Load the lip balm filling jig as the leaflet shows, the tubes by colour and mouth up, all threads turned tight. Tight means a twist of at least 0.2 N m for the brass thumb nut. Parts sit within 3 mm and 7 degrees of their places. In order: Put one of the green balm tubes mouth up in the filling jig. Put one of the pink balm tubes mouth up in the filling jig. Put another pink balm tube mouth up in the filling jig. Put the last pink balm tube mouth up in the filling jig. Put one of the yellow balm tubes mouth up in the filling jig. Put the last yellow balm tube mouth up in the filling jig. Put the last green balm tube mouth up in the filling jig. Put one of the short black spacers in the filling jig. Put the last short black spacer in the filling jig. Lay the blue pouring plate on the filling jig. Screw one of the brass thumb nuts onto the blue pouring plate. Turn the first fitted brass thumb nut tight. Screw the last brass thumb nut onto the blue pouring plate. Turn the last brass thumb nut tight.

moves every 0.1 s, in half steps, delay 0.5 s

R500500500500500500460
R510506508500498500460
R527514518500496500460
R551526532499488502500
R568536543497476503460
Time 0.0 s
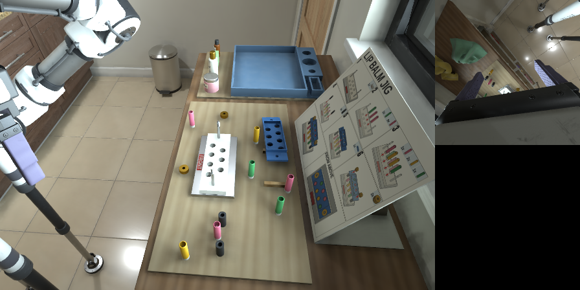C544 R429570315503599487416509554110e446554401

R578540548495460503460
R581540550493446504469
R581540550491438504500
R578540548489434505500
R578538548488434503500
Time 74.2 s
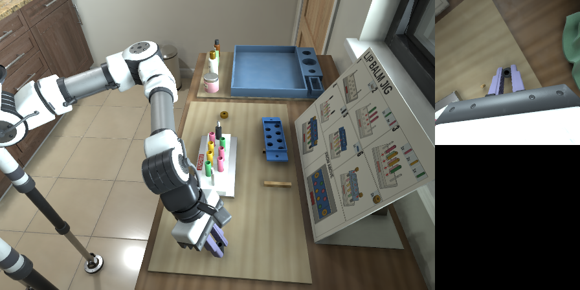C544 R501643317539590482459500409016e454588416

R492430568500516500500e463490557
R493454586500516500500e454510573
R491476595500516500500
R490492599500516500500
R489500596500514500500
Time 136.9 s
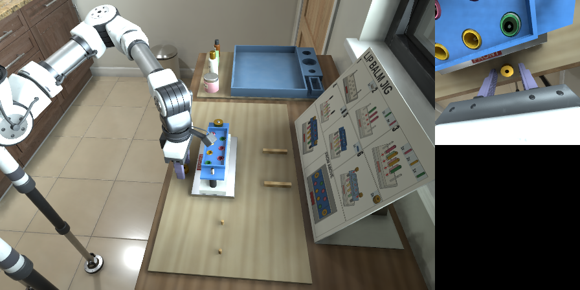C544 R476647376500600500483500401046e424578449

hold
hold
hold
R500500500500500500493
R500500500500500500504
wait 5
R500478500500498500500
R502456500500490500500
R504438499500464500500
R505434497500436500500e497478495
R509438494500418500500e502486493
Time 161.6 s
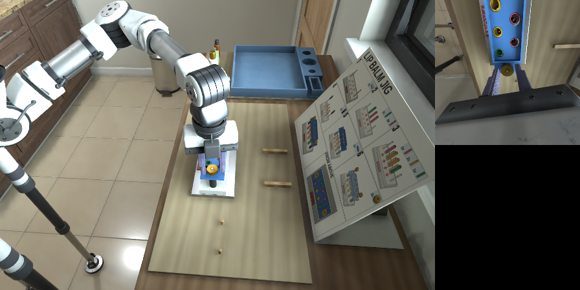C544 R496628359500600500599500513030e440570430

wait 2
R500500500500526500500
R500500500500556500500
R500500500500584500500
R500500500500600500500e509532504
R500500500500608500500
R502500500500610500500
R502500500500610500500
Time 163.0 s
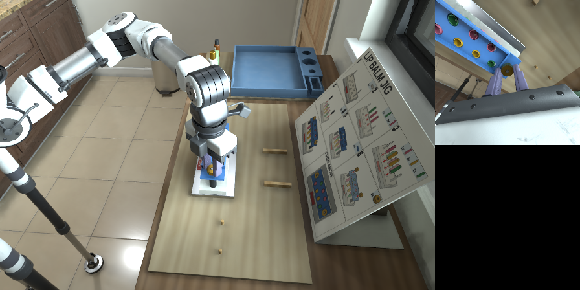C544 R496628359500600500563500422025e442577431

R501500498498610499500
R501500498498610500500
R501500498498610500500e500502500
R501500496498610500500e498492500
R501500496498610500500
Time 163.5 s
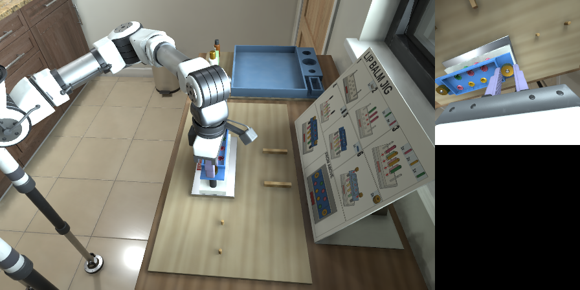C544 R496628359500600501469501405025e443582432

R501500496498610500500
R501500498498610500500
R500500500500610500500e496488501
R502500500500610498500
R502500500500610498500
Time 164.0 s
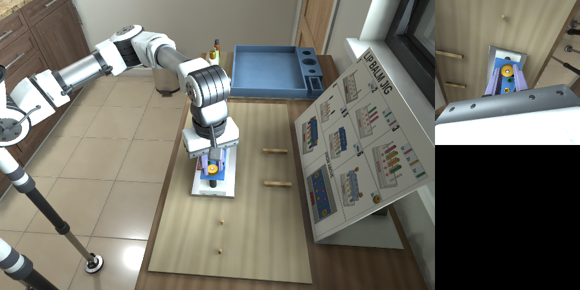C544 R496628359500600500403500474025e444585432

R502500500500610500500
R502500500500610500500e502506500
R502500500498610500500e496486501
R503500497498610500500
R503500497500610498500
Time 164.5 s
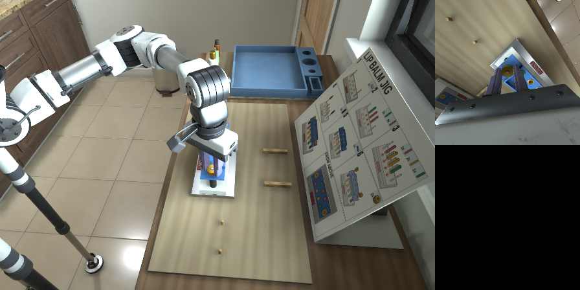C544 R496628359500600500426500567025e444585432

R503500497500604498510
R503500497498578499508
R503500497498544499500
R500500500500496500500
R498500500500454500500
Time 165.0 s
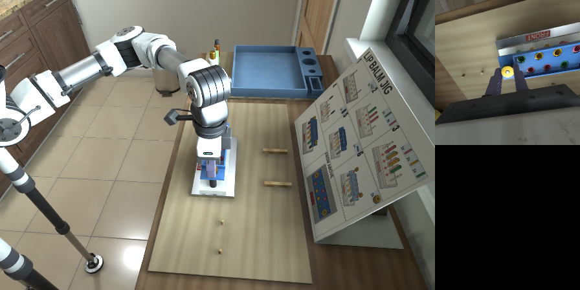C544 R496628359499600500517500599025e444585432

R500500500500420500500
R500500500500400500500
R500500500500392500500
R500500500500390500500
R500500500500390500500
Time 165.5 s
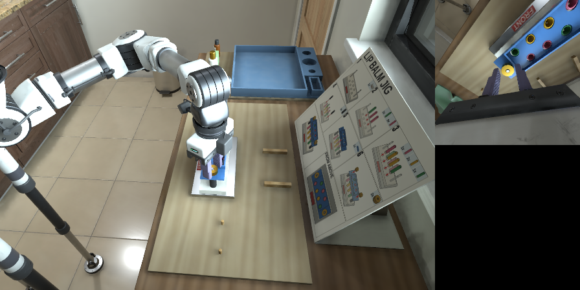C544 R496628359500600500552500585033e445588432

R500498500500390500500
R500500500500390500500
R500500500500390500500
R500500500500390500500
R500500500500390500500
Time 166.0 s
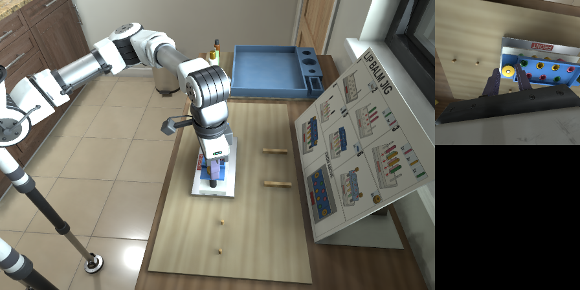C544 R496628359500600500464500593033e444583432

R500500500500390500500
R500498500500390500500
R500500500500390500500
R500500500500390500500e498492499
R500500500500390500500e500500500
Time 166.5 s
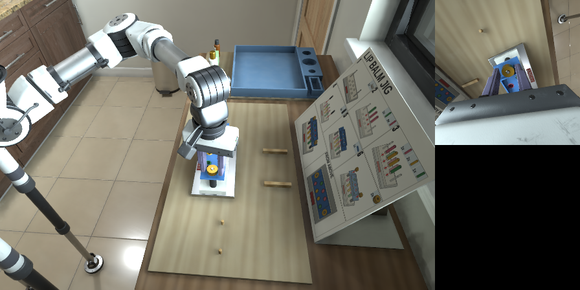C544 R496628359500600500402500520033e442577431

R500500500500390500500e498498500
R500498500500390500500e500504502
R500498500500392500500
R500500500500392500500e498492499
R500500500502390500500e500504502
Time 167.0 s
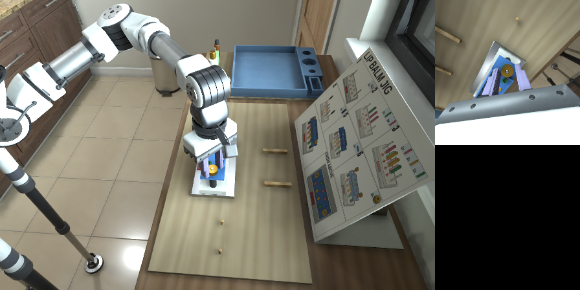C544 R496628359500600500430500429033e440571430

R500500500500390500500
R500500500500390500500e500502500
R500500500500390500500e500506502
R500500500500390500500
R500500500500390500500e500494498
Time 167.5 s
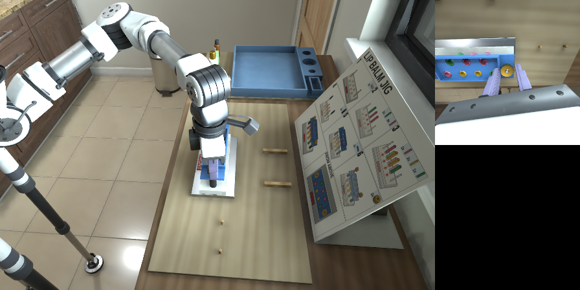C544 R496628359500600500521500402033e440571430

R500500500500396500467e502508501
R500500500500422502500
R500500500500450502500
R500500500500476500500
R500500500
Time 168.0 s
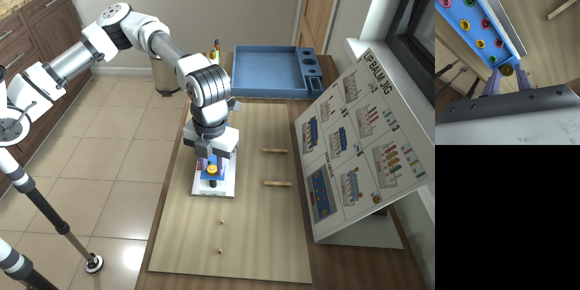C544 R496628359500600500594500465033e440571431

hold
hold
hold
hold
R500500500500528500500
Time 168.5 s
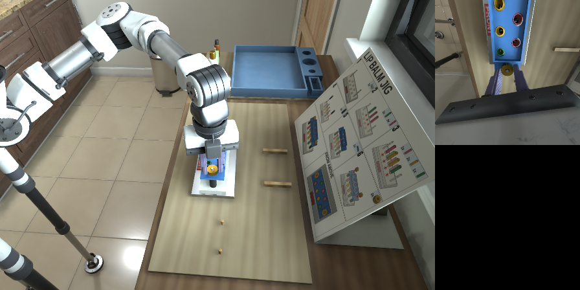C544 R496628359500600500599500516025e440571430

R500500500500558500500
R500500500500586500500
R500500500500604500500
R500500500500612500500
R500500500500614500500e509532504
R502500500500614500500
R502500500500614500500
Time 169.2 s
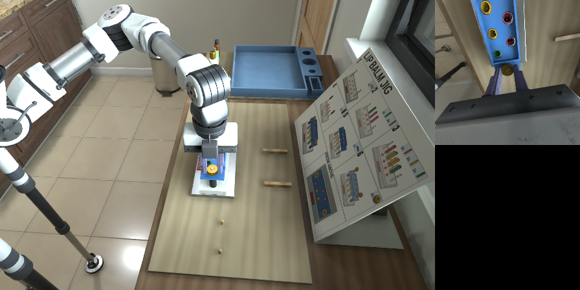C544 R496628359500600500599500489025e440572431

R502500500498612500500
R502500500498612500500
R501500498498614499500
R503500497498614499500
R503500497498614499500e508528498
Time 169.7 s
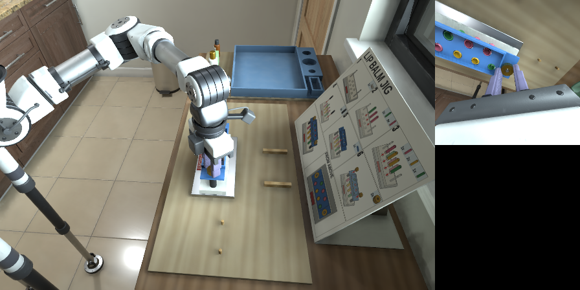C544 R496628359500600500543501410025e443579432

R503500497498614500500e502508500
R501500496498614500500e496488501
R501500496498614499500
R501500498498614500500
R500500498498612500500
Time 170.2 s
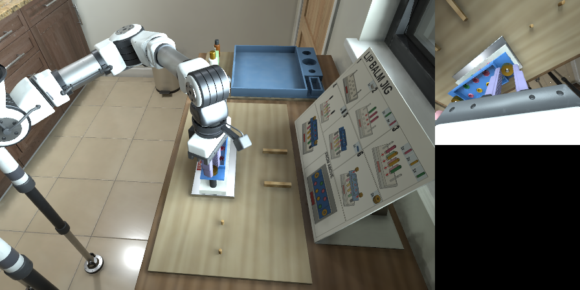C544 R496628359500600501445500417025e444584432

R500500498498604500500e498492500
R500500498498594500500
R500500498500580500500
R500500498500568500500
R500500498500562500500
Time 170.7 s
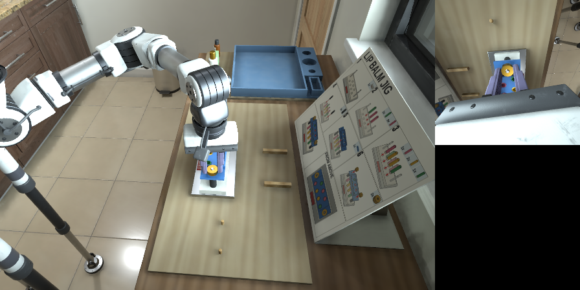C544 R496628359500600500400500505024e444586432

R501500498500562500500
R501500498500562500500
R500500500500498500500
hold
hold
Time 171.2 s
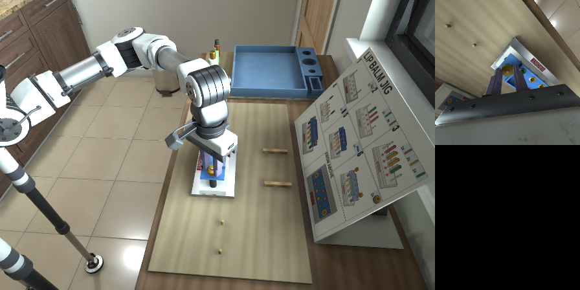C544 R496628359500600500430500571024e444586432

hold
hold
R500500500500522500500e494480501
R500500500500544500500e494478501
R500500500500558500500
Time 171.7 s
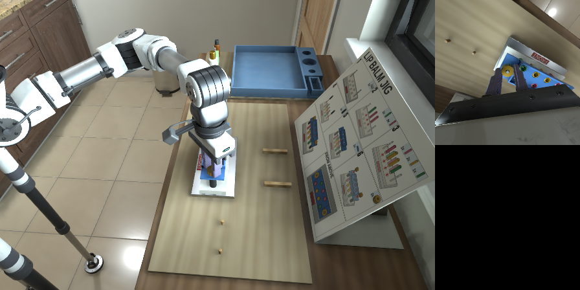C544 R496628359500600501442499582024e444587432

R500500500500560500500
R500500500500560500500
R500500500500558500500
R500500500500554500500
R500500500500550500500
R500500498500542500500
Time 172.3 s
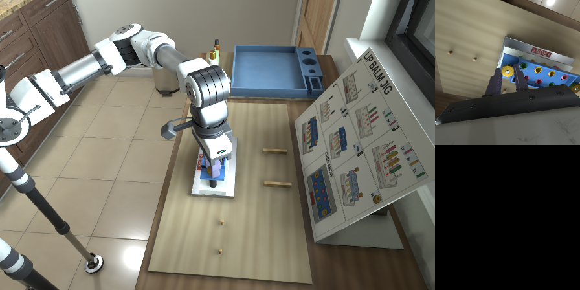C544 R496628359500600501464499593025e444584432

R500500498500532500511
R500500498500520500500
hold
hold
hold
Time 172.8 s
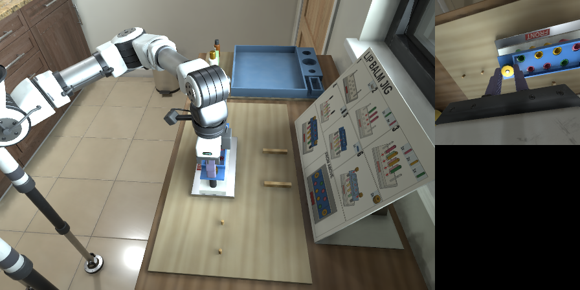C544 R496628359500600501513499599025e444586432

hold
hold
hold
R500486502e496478499
R500470502e489454499
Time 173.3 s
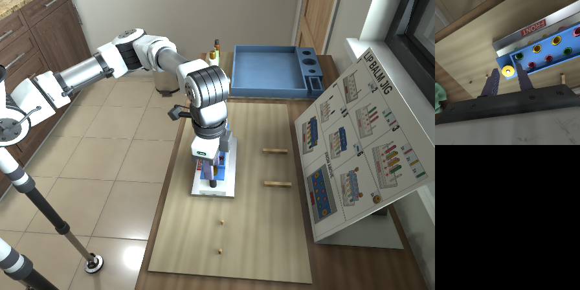C544 R496628359500600501528499596036e445587432

R500452500498496499500e489450497
R498444500498492499524
R496448501495482495500
R494458500492472492500
R494464500489468490500
R494468500489468490500
R492470500491468490500
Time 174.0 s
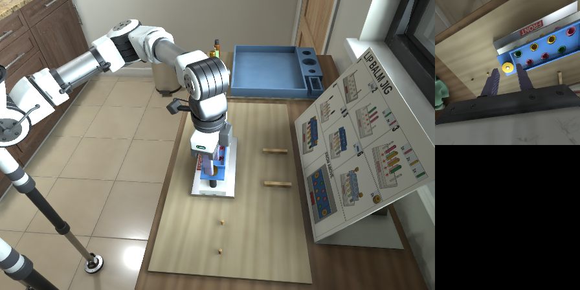C544 R496623359501600500527500596036e443580431

R490472500491468488500
R488472501493468487500
R486472501493468487500
R486472501495468487500
R486472503495468487500
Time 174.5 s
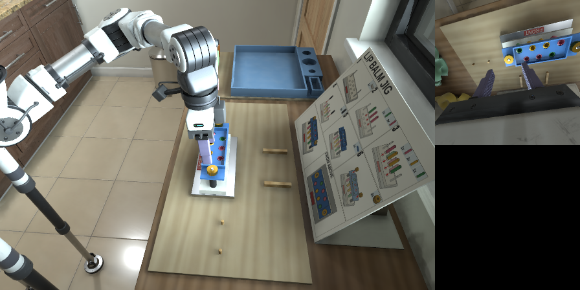C544 R494611359508599494505506600060e438574435

R484472504495468487500
R484472504495468487500e484488508
R483470504498474490500e495502505
R482470502498482492500e497500503
R488482501e496496501
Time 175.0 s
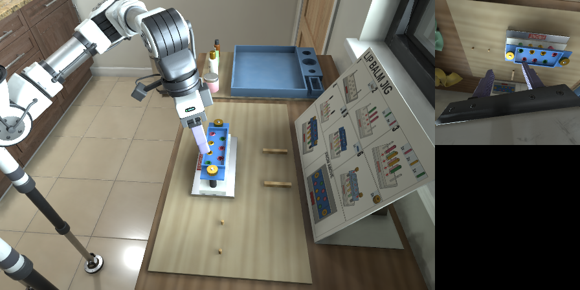C544 R491604359522597491476514596060e432569439

Re498496500
R500500500
hold
hold
hold
